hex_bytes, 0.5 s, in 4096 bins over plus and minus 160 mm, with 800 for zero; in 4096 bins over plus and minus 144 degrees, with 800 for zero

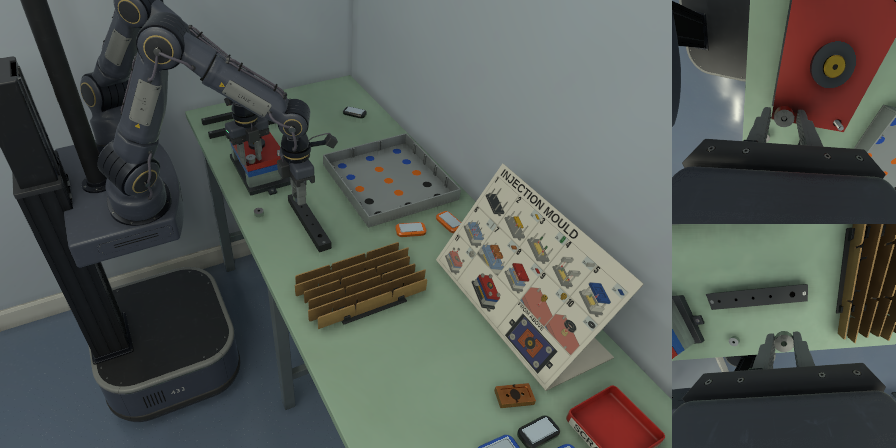R -95 898 1094, 0 100 0, 41 0 -91, 25. L -246 945 1324, 0 100 0, 86 1 52, 37. Base. Camera 1058, 0 67 74, 100 0 0

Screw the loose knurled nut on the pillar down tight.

800800800800800800FFF7FC7FD8058018017F9FFE800800800
